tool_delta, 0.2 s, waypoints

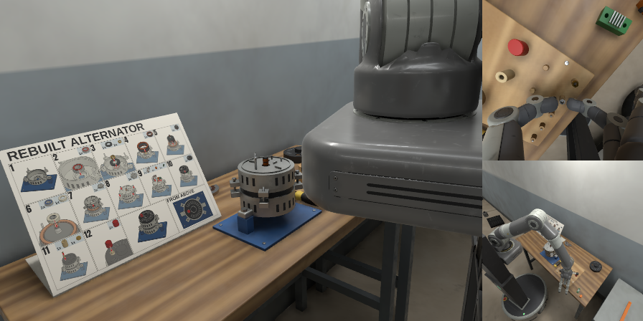R 344 418 999, 0 100 0, 97 0 -24, 13, tips 0 -20 158, 30 125 156, 0 17 161, -30 125 157. Base. Camera 433, -2 31 95, 100 7 0

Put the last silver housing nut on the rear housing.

R500500500500500500489t500505500i500500500m500494500r500500500
